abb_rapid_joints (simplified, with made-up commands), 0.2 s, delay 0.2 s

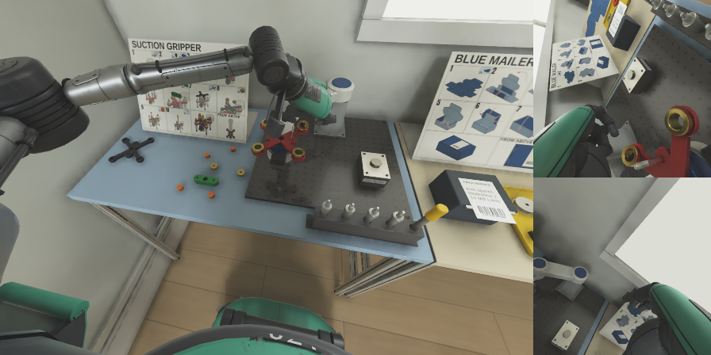R joints 117 45 -53 94 78 -114 42, 478 -213 498, 0 -1 -100, 100 0 0, 96, tips 15 -12 123, 21 106 124, 4 106 125, -13 107 122, -28 104 102. L joints 94 36 -86 104 68 -55 -20, 555 8 169, 49 17 -85, -15 98 11, 29, tips 16 -16 107, 16 -78 108, 6 -43 74, -10 -40 66, -22 -39 60. Torso joints 231. Base. Head 11 45. Camera 139 16 482, 59 14 -80, 19 -98 -3
T_ROB_R: MoveAbsJ [116.8,44.8,-53.2,94.1,77.5,-114.1,42.3], v10, fine, tool0;
T_ROB_R: g_MoveTo 96.0;
T_ROB_R: Set_thumb [14.9,-12.0,123.1];
T_ROB_R: Set_index [21.1,105.6,124.2];
T_ROB_R: Set_middle [3.9,106.3,125.3];
T_ROB_R: Set_ring [-12.5,106.7,121.6];
T_ROB_R: Set_little [-28.1,104.4,102.2];
T_ROB_L: MoveAbsJ [94.4,36.1,-86.0,103.6,68.2,-55.3,-20.2], v10, fine, tool0;
T_ROB_L: g_MoveTo 29.4;
T_ROB_L: Set_thumb [15.6,-16.3,106.8];
T_ROB_L: Set_index [16.1,-78.0,107.8];
T_ROB_L: Set_middle [6.2,-43.5,74.3];
T_ROB_L: Set_ring [-9.8,-40.2,66.2];
T_ROB_L: Set_little [-21.6,-39.2,59.9];
Set_torso [231.1];
Set_base [0.0,0.0,0.0];
Set_head [11.1,44.9];

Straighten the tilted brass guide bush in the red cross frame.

T_ROB_L: MoveAbsJ [92.8,36.9,-85.8,102.4,69.2,-53.0,-22.0], v60, fine, tool0;
T_ROB_L: g_MoveTo 22.0;
T_ROB_L: Set_thumb [16.6,-20.8,106.8];
T_ROB_L: Set_index [17.1,-73.0,107.8];
T_ROB_L: Set_middle [6.1,-43.5,74.4];
T_ROB_L: Set_ring [-10.6,-40.5,65.8];
T_ROB_L: Set_little [-21.4,-39.2,60.0];
